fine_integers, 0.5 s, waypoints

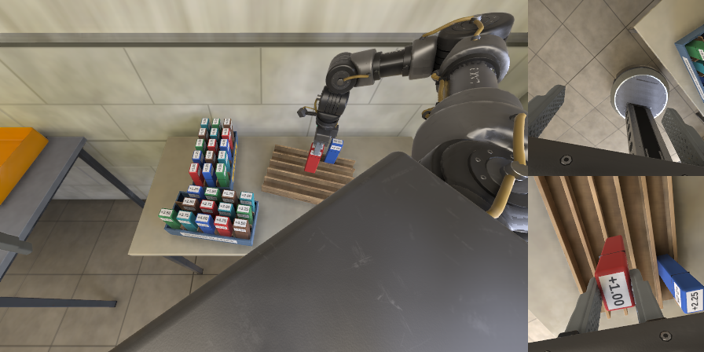R 405 -489 1034, 0 0 -100, 64 -77 0, 31. L 430 329 1238, 0 0 -100, 0 -100 0, 110. Base. Head -35 57. Camera 107 -40 1620, 44 -31 -84, -57 -82 0
40527,-48875,103428,29553,10645,40,3138,43009,32919,123755,-31413,-3,0,11000,0,0,0,-6049,10008

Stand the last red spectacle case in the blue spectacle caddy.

46629,-31937,111284,29290,11250,-91,2555,43071,32958,123722,-31419,-3,2,11000,-6,0,2,-6047,10008
